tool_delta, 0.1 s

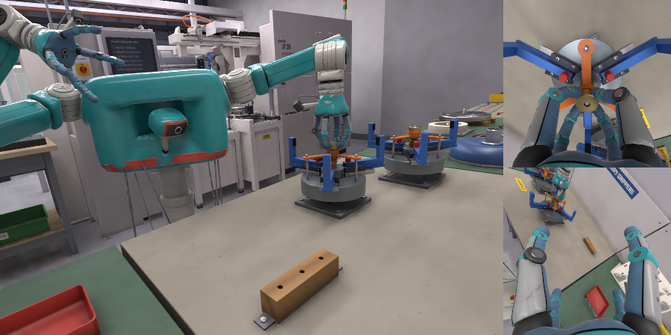R -322 -70 622, 86 46 -23, -33 15 -93, 126, tips 0 -73 123, 72 0 123, 0 72 123, -72 0 123. L 198 161 733, 0 100 0, -81 0 59, 24, tips 0 18 123, 19 0 122, 0 -20 123, -19 0 122. Base. Camera 330, -2 27 96, 100 9 0

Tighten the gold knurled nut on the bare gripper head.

R500500500 L500500500499500552485t500481490i477500487m500524487r524500487
